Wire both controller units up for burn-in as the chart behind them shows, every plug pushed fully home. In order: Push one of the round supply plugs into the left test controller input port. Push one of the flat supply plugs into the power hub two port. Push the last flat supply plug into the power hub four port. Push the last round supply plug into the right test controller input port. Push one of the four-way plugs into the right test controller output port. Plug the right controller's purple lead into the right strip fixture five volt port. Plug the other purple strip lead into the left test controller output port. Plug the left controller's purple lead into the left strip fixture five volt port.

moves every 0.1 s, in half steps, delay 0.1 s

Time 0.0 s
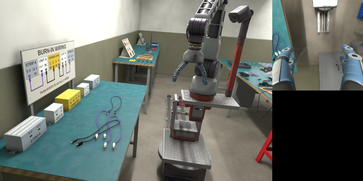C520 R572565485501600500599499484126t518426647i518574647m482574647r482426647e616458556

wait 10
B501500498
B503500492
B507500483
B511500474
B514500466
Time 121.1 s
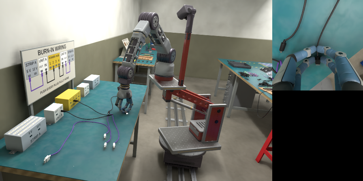C520 R491638540501600500585499552000t518490643i518504641m482514645r482486645e522500589

R500472500t500493503r500494502
R500474500
R498478502i500502500m500501500r500499500
R488484515502500502500m500499500r500501500
R479490532506500505500
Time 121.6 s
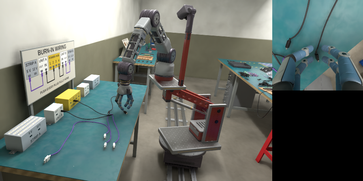C520 R491632540501600500585499552021t518482647i518519647m482520647r482480647e523496592

R471496549508500505500
R466496557509500507500
R469496551509500507500
R476496538508500505500
R486498523
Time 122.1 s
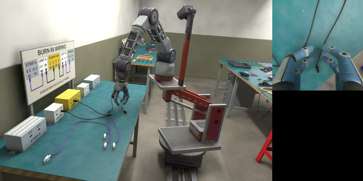C520 R483630554496600507585500552021t518482647i518519647m482519647r482481647e521493597

hold
hold
hold
R500484500
R500466500
R500458500
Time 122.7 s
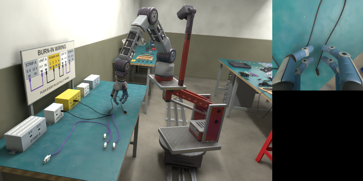C520 R481629556495600508585500552021t518482647i518519647m482519647r482481647e521492598

R500460500
R500476500
R500492500
hold
hold
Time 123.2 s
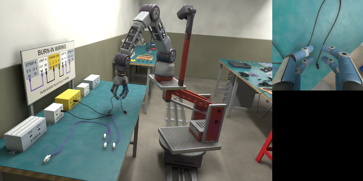C520 R482621556495600508585500552021t518482647i518519647m482519647r482481647e523488601

R500500500 B500500499
B500500490
B501501474
B501503457
B501504444
B501503438
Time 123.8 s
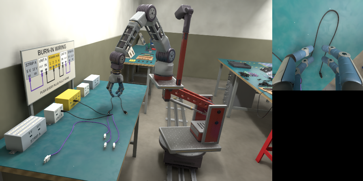C520 R471621570496600508590500544021t518482647i518519647m482519647r482481647e518488609

B501503437
B501503443
B500503454
B500502471
hold
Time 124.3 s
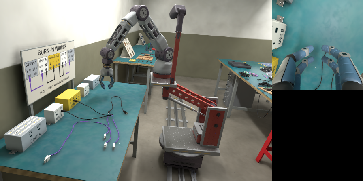C520 R454621602498600508597500526021t518482647i518519647m482519647r482481647e507488634

hold
hold
hold
R502500496m500499500r500502500
R513500475500494500500t500501500i500499500m500498499r500503499
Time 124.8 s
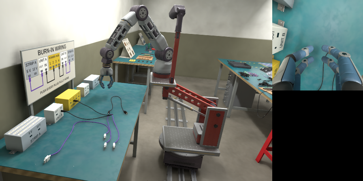C520 R453621605498600509597500524021t518482647i518519647m482519647r482481647e506488637

R525500448500486500500t500505498i500493498m500493497r500508497
R540498420500478500500t500501500i500499500m500499500r500501500
R552498399500474500500t500501500i500498500m500498500r500502500
R557498387502472500500t500499501i500501501m500502501r500497501
R557500387502470500500
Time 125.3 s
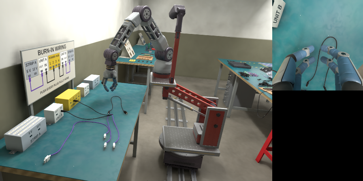C520 R462621586496600509591500541016t518484646i518516646m482515646r482486646e511489628

R557504387500472500500i500501500
R557510389498474500500
R548524404498480500500
R538538425500486500500
R525540450500492500500
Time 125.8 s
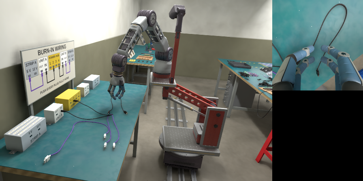C520 R477624558494599509580500560017t518484647i518517646m482516646r482484647e520496612

R517532470498496500500
R507518487
hold
hold
R500500500
R500500496
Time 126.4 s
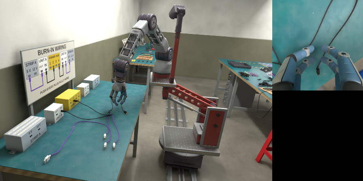C520 R480630552494599508578500563017t518484647i518517646m482516646r482484647e520502606

R502502480502500498500
R506506464
R507510450504500496500
R508510442506500497500
R508514440506500497500
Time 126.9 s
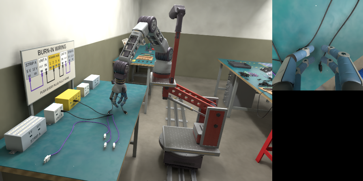C520 R481631545495599510578497563017t518484647i518517646m482516646r482484647e521507602

R510514445504500496500
R506516458502500496500
R503516470502500498500
R503512486
R506508499
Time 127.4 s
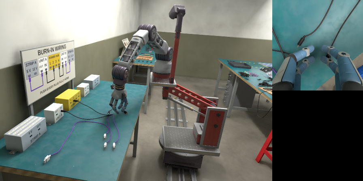C520 R483635533499599514578492562017t518484647i518517646m482516646r482483647e521520594

R507502507500500498500
R509498509503500494500
R511496511507500491500
R511498509511500487500
R511502509516500483500
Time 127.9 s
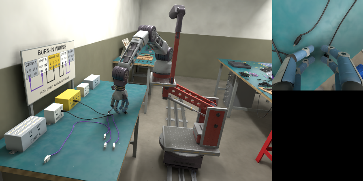C520 R485635534501599516577489562017t518484647i518517646m482516646r482483647e521521593

R513506509516500481500
R513506511512500483500
R515506512509500489500
R517504516505500494500
R521502516
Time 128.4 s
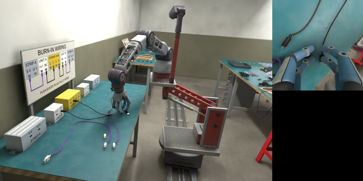C520 R489636537516595528574470560017t518484647i518517646m482516646r482483647e518528591

R519500516493500505500m500501501
R515504512485502511500
R509504509479502514500
R505510507474502516500
R504512504472500517500
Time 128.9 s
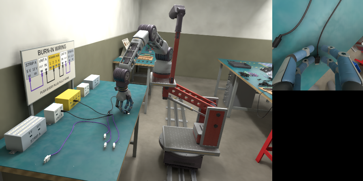C520 R493637540510598519576480561017t518484647i518517646m482517647r482484646e521518594

R504514504474500516500
R504512504485500511500
Rm500499500r500497502
Rt500499500
Rm500500501r500497502
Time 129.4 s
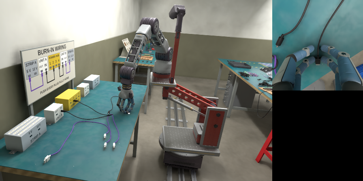C520 R493638541499600502578499563017t518484647i518517646m482517646r482485646e524508599

R500510500500500500500t500501500i500499500r500499501
R500510500498500498500t500505500i500496500m500496501r500503501
R500512500498500498500
Rt500505500i500496500m500495500r500504500
Rt500505500i500496500m500494500r500501500
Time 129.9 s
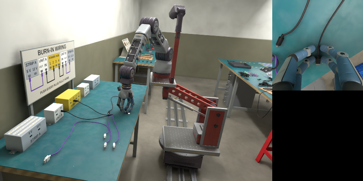C520 R493638541501600499578500563010t518487647i518514646m482516647r482486647e524508600

Rt500505500i500496500m500499500
Rt500505500i500496500
Rt500505500i500495500
Rt500505500i500495500
Rt500505500i500495500m500499500
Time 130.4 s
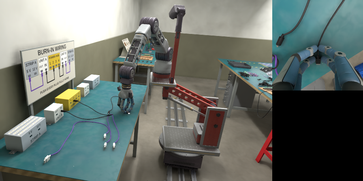C520 R493638541501600500578500563000t518494647i518509647m482517647r482486647e524508600

Rt500506500i500494500
R502514500500502498500
R502514502i500492499
Rt500509496i500489495m500491497r500509497
Rt500521488i500472484m500474488r500526488
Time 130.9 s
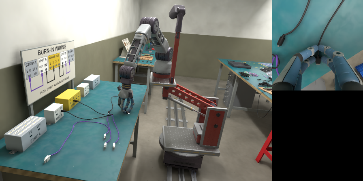C520 R493638540500600500578500563000t518495649i518508648m482516647r482486647e524508599

Rt500531479i500460470m500461476r500538475
Rt500533477i500456466m500458472r500541471
hold
Rm500459473r500540472
R498494500
R496466502500502498500
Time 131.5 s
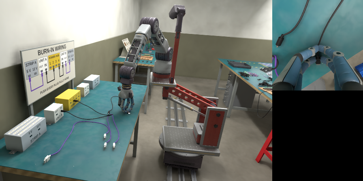C520 R493638541500600500578500562000t518498647i518507647m482514646r482489646e524508599

R477436514496520498500
R451420529494546497500t500531478
R434432540494566497500
R434458540492576497500
R438482536492578497500
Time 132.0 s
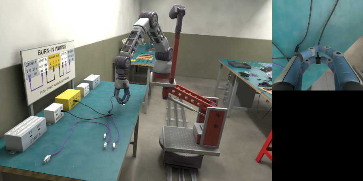C520 R484623546502600496593500537000t518498647i518507647m482514646r482489646e522498609

R444494533492580499500
R445500529492580501500
R445502527492580503500
R447502527494580503500
R447500523493580505500
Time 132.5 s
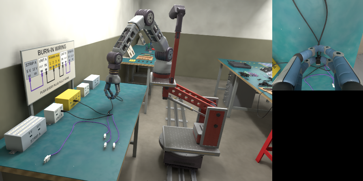C520 R468621554496599489593499463000t518498647i518507647m482514646r482489646e515495616

R444502521493580507500
R444502519495580508500
R442502518495580508500
R438504518497580508500
R428514519497578508500
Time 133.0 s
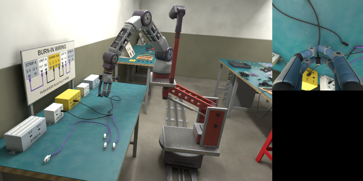C520 R453622560483598492543500410000t518498647i518507647m482514646r482489646e511497618

R417534522499572508500
R411540525499556508500
R413534522499534506500
R428520515500516502500
R447512511
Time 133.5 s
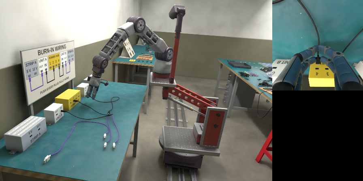C520 R433628566476597502490500400000t518498647i518507647m482514646r482489646e500509616

R467504505
hold
R498500500500500502500
hold
hold
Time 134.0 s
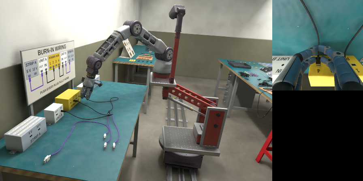C520 R423630568476597503486500401000t518498647i518507647m482514646r482489646e496514617

hold
hold
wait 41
R510500499
R516500498
R512498497
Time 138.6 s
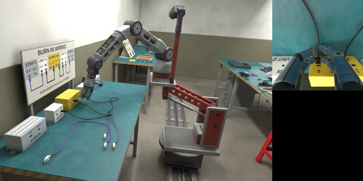C520 R425631568475597503486500401000t518498647i518507647m482514646r482489646e497514617

hold
hold
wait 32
R490502501501502494500
R480504500501502488500
R480504500499502490500
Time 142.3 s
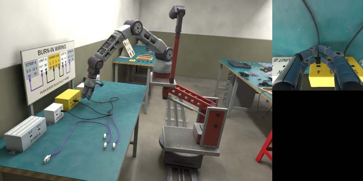C520 R425630568477597503485500401000t518498647i518507647m482514646r482489646e497514617

R488502501
R492500501
R490500501
R488500503
R486500503
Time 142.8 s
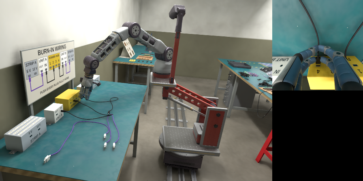C520 R422631568482598503485500401000t518498647i518507647m482514646r482489646e494517617

hold
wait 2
R490500501
R492500501
R494500503
R494502501
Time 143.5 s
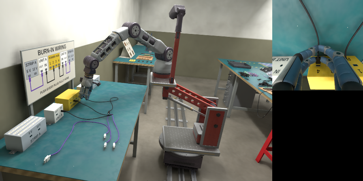C520 R422631568482598503485500401000t518498647i518507647m482514646r482489646e494517617

R496502498r500540473
hold
R498498500
R500496500
hold
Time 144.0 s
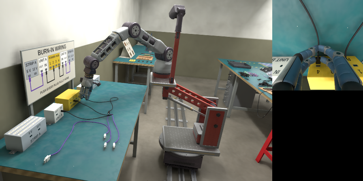C520 R422631568481598503485500401000t518498647i518507647m482514646r482489646e494517617

hold
R502500500
R500502500
R498502502
R496500502
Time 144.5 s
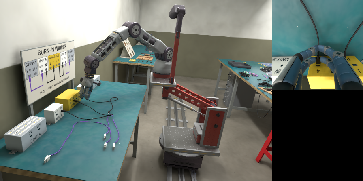C520 R422631567481598503485500401000t518498647i518507647m482514646r482489646e494517617

R494500501
hold
R496500502
hold
R496500502
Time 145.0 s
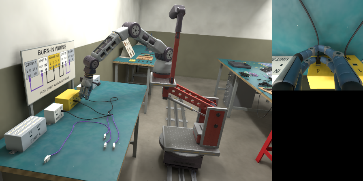C520 R422631568481598503485500401000t518498647i518507647m482514646r482489646e494517617

R494500501
hold
R494500501
R492500501
R492502501500498500500
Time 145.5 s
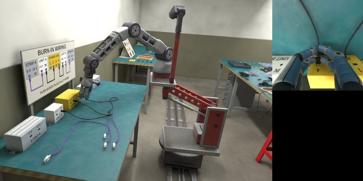C520 R421631568481598503485500401000t518498647i518507647m482514646r482489646e494517617

R492502501
R492500501
R490500503
hold
R490500501
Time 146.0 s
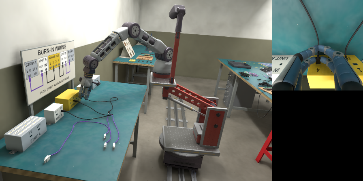C520 R421631568481598503486500401000t518498647i518507647m482514646r482489646e493518617

R490500501
R490500503
hold
hold
hold
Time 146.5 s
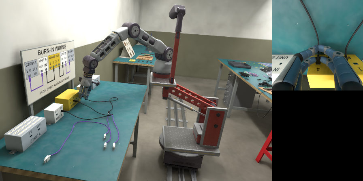C520 R420630568481598503486500401000t518498647i518507647m482514646r482489646e493518618

R492500501
hold
R492500503
R490500503
hold
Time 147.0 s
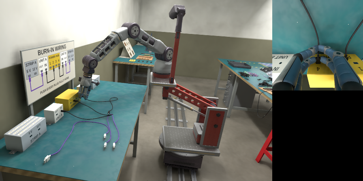C520 R420630568482598503486500401000t518498647i518507647m482514646r482489646e493518618

hold
R500500500500500500500
hold
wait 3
R500502500
R504502500
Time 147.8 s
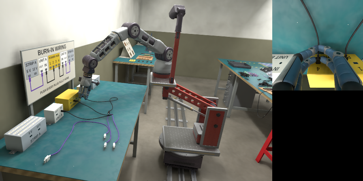C520 R420630568482598503486500401000t518498647i518507647m482514646r482489646e493518618

hold
hold
R500500500t500530479i500457467m500460474r500539473
R498500502t500520486i500467478m500469482r500531482
Rt500500496i500491493m500488495r500510495
Rt500486500i500509499m500503501r500495501
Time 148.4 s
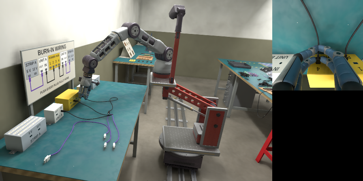C520 R420630568482598503486500401000t518498647i518507647m482514646r482489646e493518618

R498500500t500484501i500513500m500505501r500493501
R498496500r500493501
R502488500t500495500i500507501m500503500
R504480498i500502500m500501500r500498500
R510472497
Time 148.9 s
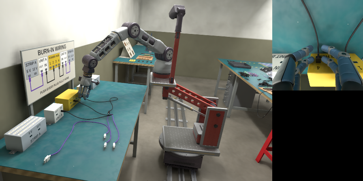C520 R420630568482598503486500401021t518481647i518518647m482518647r482482647e493517618

R514468497r500501500
R514472497
R510484499
R506490499
hold
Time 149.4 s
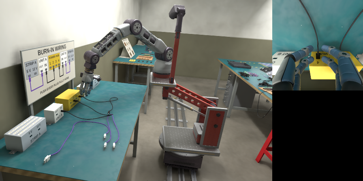C520 R423623567481598503486500401021t518481646i518519647m482519647r482481647e496512619

hold
hold
Rt500497501i500503501m500502501r500497501
Rt500484505i500516504m500515504r500484504
Rt500466505i500535504m500535504r500464504
Rt500456501i500547500m500547500r500453500
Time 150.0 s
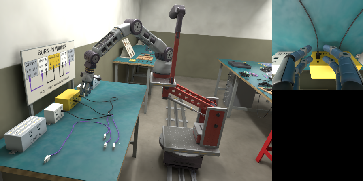C520 R423622567482598503486500401041t518471650i518528649m482527650r482472650e497512619

Rt500464496i500540496m500540496r500460496
Rt500477495
Rt500489496
hold
Rr500499499
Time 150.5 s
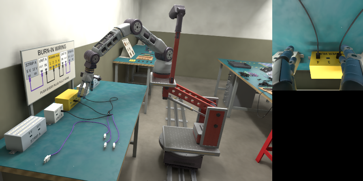C520 R423622567482598503486500401126t518426647i518573647m482573647r482427647e496512619

Rt500501500
R512496499t500508501i500497500m500497500r500503500
R533490495500496500500t500511501i500493500m500494500r500507500
R549486493500488498500t500512500i500491500m500491500r500509500
R551488491500476496500t500509499i500490499m500490499r500510499
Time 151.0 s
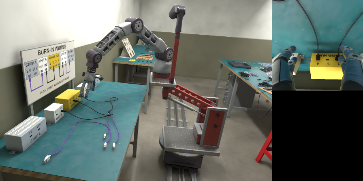C520 R428621567482598503488500401118t518435647i518568647m482569647r482432647e498509619

R547494493501466492500t500506499i500490499m500490499r500510499
R537496494501460492500t500505500i500489500m500490500r500511500
R528498497501460492500t500504500i500489500m500490500r500511500
R526498497501460492500t500505500i500489500m500489500r500511500
R524500496501460492500t500506500i500489498m500489499r500511498
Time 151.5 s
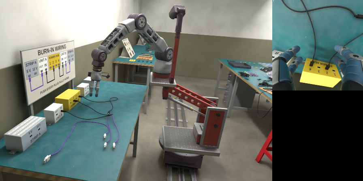C520 R439619565487599498521501402091t518445647i518552647m482553647r482448647e503503620

R523498494503460492500t500507500i500489493m500489494r500511493
R522498496503460492500t500508500i500489489m500489490r500511489
R524500496503460492500t500508497i500490486m500489486r500510486
R524500496505460492500t500509493i500490490m500490489r500510490
R523500494505462494500t500509490i500490495m500490494r500510495
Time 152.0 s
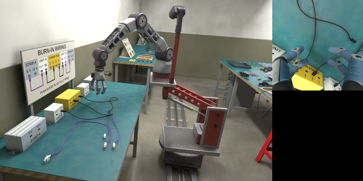C520 R445619564495600497556500417061t518457645i518533633m482534635r482467633e504502620

R521498494505462494500t500509488i500490499m500490498r500510499
R521498494505460494500t500509491m500494500r500510500
R521500494507460495500t500509495i500495500m500494500r500505500
R521498494507460495500t500507498i500495500m500495500r500504500
R521498492506460497500t500506499
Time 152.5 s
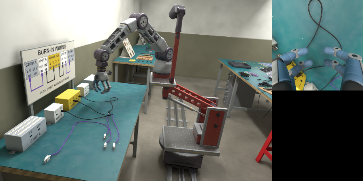C520 R451619563500600501580500440036t518470631i518522631m482523631r482479631e506502618

R521500492506460497500t500505500i500498500
R521502492506460497500t500506500
R523506492506462497500t500503499i500496498m500495498r500504498
R527516489506462499500t500501500i500499500m500500499r500501500
R531532487506464499500m500499500
